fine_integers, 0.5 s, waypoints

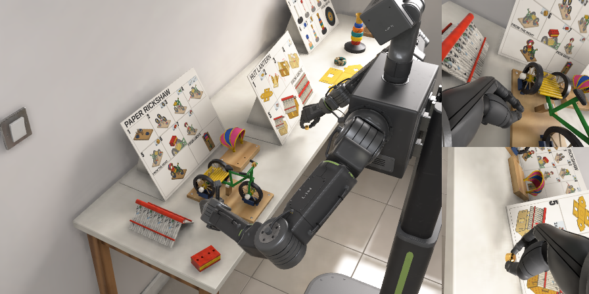R 384 -355 816, 23 -31 -92, 81 58 0, 4, tips 13 28 104, 13 53 105, 5 37 57, -8 35 50, -18 34 46. L 463 193 841, -11 -90 -43, -89 -10 45, 0, tips 9 -36 103, 17 -42 105, 5 -37 57, -8 -35 51, -18 -33 46. Base. Camera -133 1268 1984, 39 -70 -60, -88 -48 0
38424,-35502,81607,12652,24685,-2495,448,1252,2758,10372,1337,5255,10453,539,3675,5682,-799,3502,5035,-1798,3368,4585,46302,19271,84093,17126,-11457,5837,0,941,-3638,10263,1714,-4171,10507,540,-3695,5741,-814,-3472,5113,-1786,-3346,4625,0,0,0

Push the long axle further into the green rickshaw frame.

38159,-25904,83362,16723,26091,-695,0,1344,3278,10274,1340,4758,10355,541,3778,5515,-900,3509,4921,-1809,3465,4426,54770,19855,83355,16504,-11539,4385,14,1120,-3919,10240,1671,-3968,10393,542,-3692,5820,-821,-3438,5122,-1705,-3365,4691,1,14,-4
